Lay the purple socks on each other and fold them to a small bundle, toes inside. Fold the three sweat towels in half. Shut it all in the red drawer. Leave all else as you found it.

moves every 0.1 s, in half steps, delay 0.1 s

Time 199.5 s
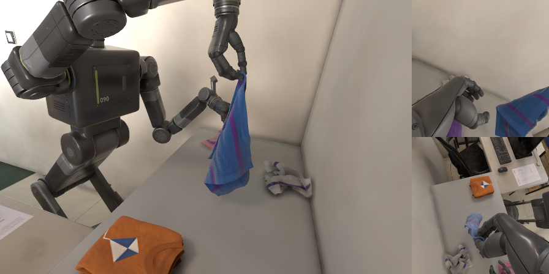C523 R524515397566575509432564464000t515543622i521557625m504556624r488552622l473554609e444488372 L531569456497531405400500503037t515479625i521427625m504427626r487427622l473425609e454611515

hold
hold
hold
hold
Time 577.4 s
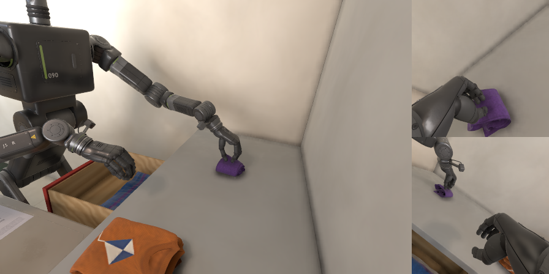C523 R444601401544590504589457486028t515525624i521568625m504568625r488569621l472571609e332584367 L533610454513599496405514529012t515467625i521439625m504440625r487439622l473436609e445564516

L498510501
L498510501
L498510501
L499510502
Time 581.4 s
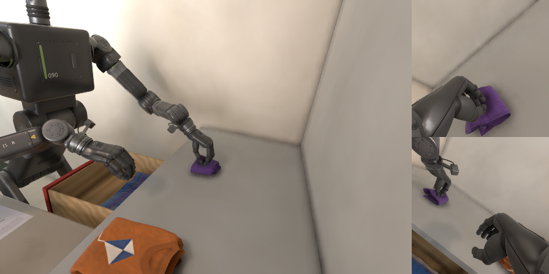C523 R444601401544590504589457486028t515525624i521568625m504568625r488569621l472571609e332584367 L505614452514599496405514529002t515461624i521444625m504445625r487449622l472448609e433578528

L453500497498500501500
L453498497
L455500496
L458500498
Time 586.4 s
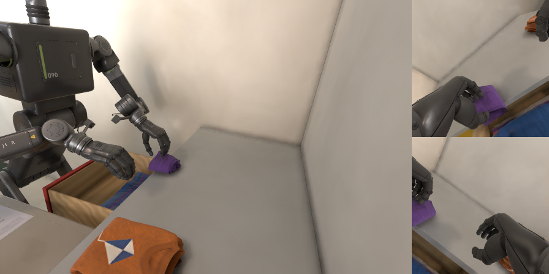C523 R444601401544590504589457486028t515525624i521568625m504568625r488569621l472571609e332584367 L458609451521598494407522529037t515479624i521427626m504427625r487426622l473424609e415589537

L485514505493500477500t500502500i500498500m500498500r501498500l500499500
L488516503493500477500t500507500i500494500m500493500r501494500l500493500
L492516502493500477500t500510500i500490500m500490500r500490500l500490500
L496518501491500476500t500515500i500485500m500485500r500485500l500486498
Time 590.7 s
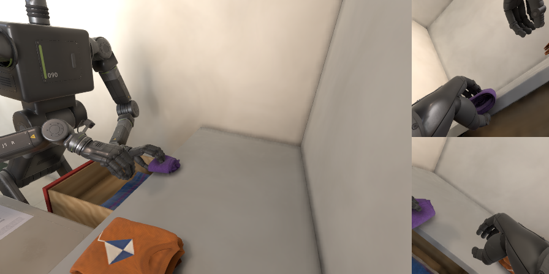C523 R444601401544590504589457486028t515525624i521568625m504568625r488569621l472571609e332584367 L459622450584547474455588514042t515480624i520423625m504423625r488425622l473423609e402594541

L498496501499500496500t500497500i501505500m500505500r500503500l500503500
L496496501499500496500t499500500i500501500m500501500r500504500l500504500
L496498501499500496500t500494499i500504499m500503499r500505500l500505500
L496498501499500496500t501489498i500506499m500504499
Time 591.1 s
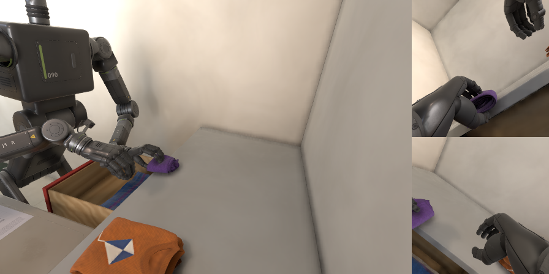C523 R444601401544590504589457486028t515525624i521568625m504568625r488569621l472571609e332584367 L458621450585544473458590513037t515478624i521426625m504426626r488429622l473427609e401595540

L499496502499500496500t501486497i500508499m500505499
L499496502t501489497i500507499m500505499r500503500l500502500
L499496502499500498500t500492498i500506499m500505499r500504500l500503500
Lt500494499i500505499m500505499r500504500l500504500
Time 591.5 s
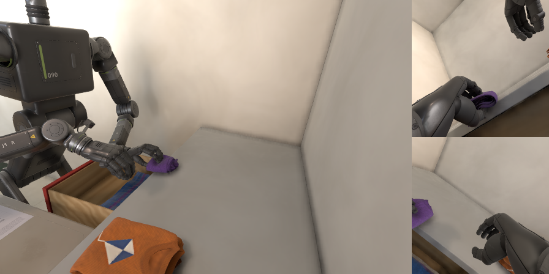C523 R444601401544590504589457486028t515525624i521568625m504568625r488569621l472571609e332584367 L458620450586542473459591513019t516466622i521433625m504430625r488432622l473430609e401595541

Li500505499r500504500
Ll500502500
Lt500498500m500503500r500503499l500502500
Lt500500501i500502500r500503499l500502500
Lt500502501i500501500m500502500
Lr500503500l500502500
Lt500501500i500501500m500502500r500503500
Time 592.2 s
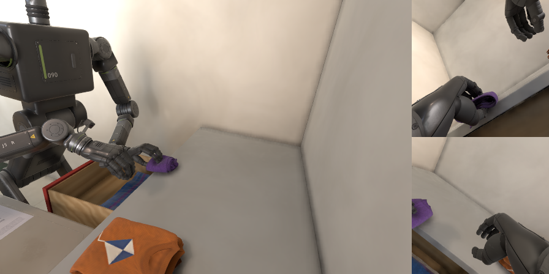C523 R444601401544590504589457486028t515525624i521568625m504568625r488569621l472571609e332584367 L458620451586542473460591513021t516469624i521434625m504433625r488437622l473436609e401595541

Lt500497500i500503500m500503500
Lt500492498i500505499m500504499
Lt501488497i500507499m500504499l500501500
Lt500489496i500507498m500505498r500503499l500502500
hold
Lt500491497
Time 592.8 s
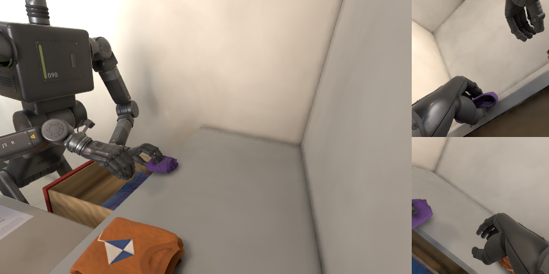C523 R444601401544590504589457486028t515525624i521568625m504568625r488569621l472571609e332584367 L458620451587542473460591513015t516465623i521436625m504434625r487437622l473437609e401595541

hold
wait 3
L500494500
L498486501501502502500
L496480501501504504500r500503500
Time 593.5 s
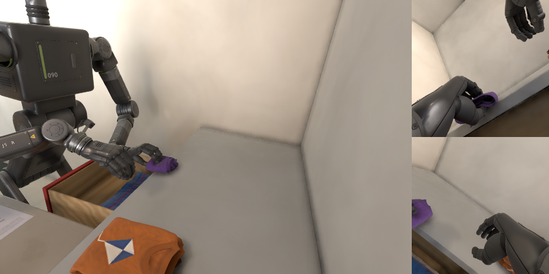C523 R444601401544590504589457486028t515525624i521568625m504568625r488569621l472571609e332584367 L458620450586542473460591513014t516465623i521436625m504435625r487437622l473438609e401594541

L495478504
L494478502501502504500
L492480500501504504500
L490482501502504506500
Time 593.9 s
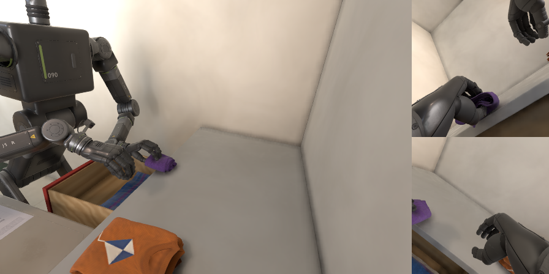C523 R444601401544590504589457486028t515525624i521568625m504568625r488569621l472571609e332584367 L456616451585545471458589515013t516464623i521436625m504436625r487439622l473438609e402593544

L488486503502506506500
L488488501502508506500
L484492501504512507500
L479492498505516509500e512486528
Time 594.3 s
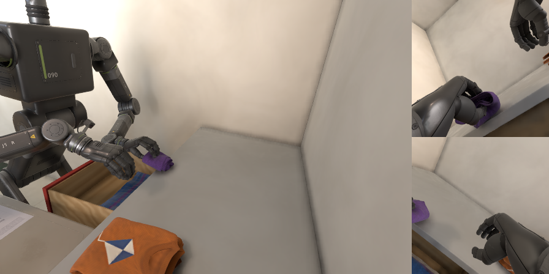C523 R444601401544590504589457486028t515525624i521568625m504568625r488569621l472571609e332584367 L453613451581549468455587518013t516464622i521436625m504436625r487439622l473438609e402592548

L474492497505518511500e514484527
L471492494505518511500
L467494493508518512500
L462494492508518512500
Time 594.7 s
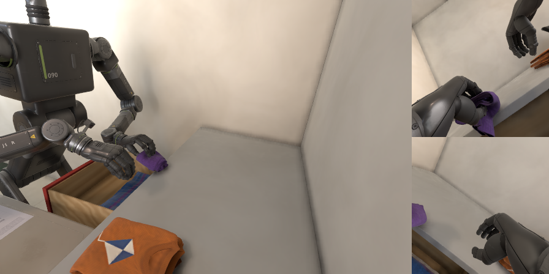C523 R444601401544590504589457486028t515525624i521568625m504568625r488569621l472571609e332584367 L448612450573556461451583527013t516464623i521436625m504436625r487439622l473438609e404589553

L462494490508518512500
L462496490506518513500
L462496490508520512500
L462498490509522510500
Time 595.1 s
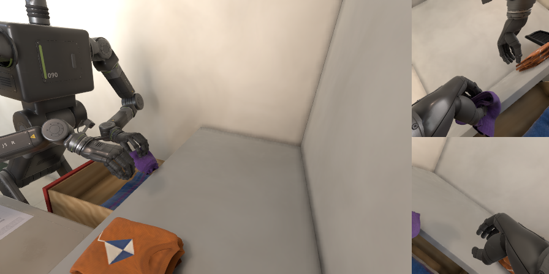C523 R444601401544590504589457486028t515525624i521568625m504568625r488569621l472571609e332584367 L439612448563564455448577537013t516464623i521437625m504436625r487439622l473438609e404587557

L462498490509524510500
L462500490511526509500
L462504492511526509500
L460508491513528509500
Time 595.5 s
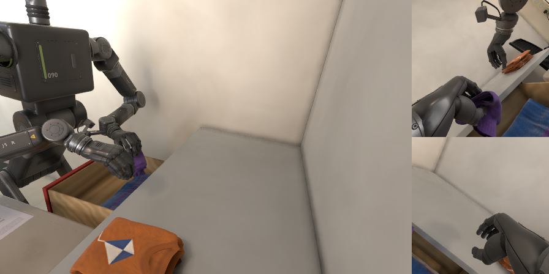C523 R444601401544590504589457486028t515525624i521568625m504568625r488569621l472571609e332584367 L431612446550571451451570551013t517464623i521437624m504436624r487439622l473438609e407584560

L460510491513528509500e527482507
L461512488513528509500
L461514488511526509500
L461516488511526509500
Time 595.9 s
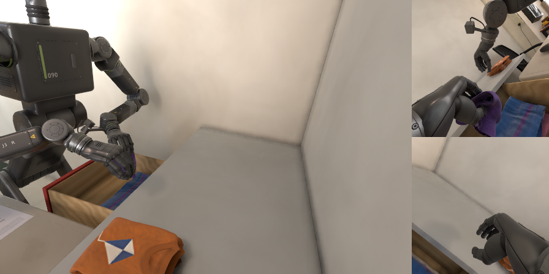C523 R444601401544590504589457486028t515525624i521568625m504568625r488569621l472571609e332584367 L422615443536578449458562566013t517464623i521437624m504436624r487439622l473438609e412581561

L464516490513526509500
L466516489513528509500
L468516489513526509500
L470516490510524507500
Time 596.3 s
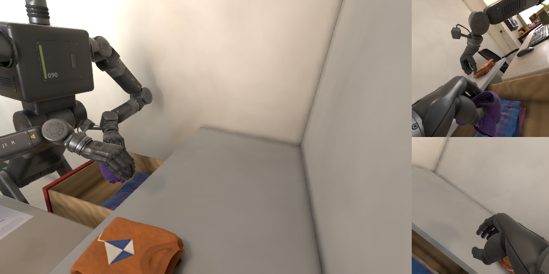C523 R444601401544590504589457486028t515525624i521568625m504568625r488569621l472571609e332584367 L414618441522584451468554577013t517465623i521437624m504436624r487439622l473438609e417579559

L470516490510522505500
L472518489509522504500
L474520489509520504500
L474520491507518502500
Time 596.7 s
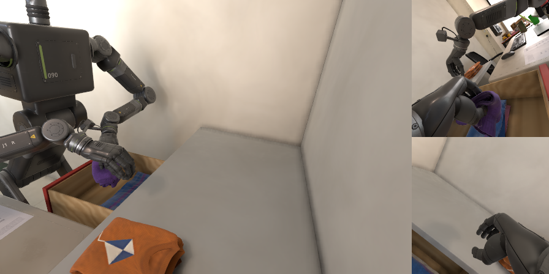C523 R444601401544590504589457486028t515525624i521568625m504568625r488569621l472571609e332584367 L408622439512588454478548585013t517465623i521437624m504436624r487439622l473438609e422578556

L475520493507518502500
L479520494507516502500e526492476
L481520491507516502500
L481520491506516500500
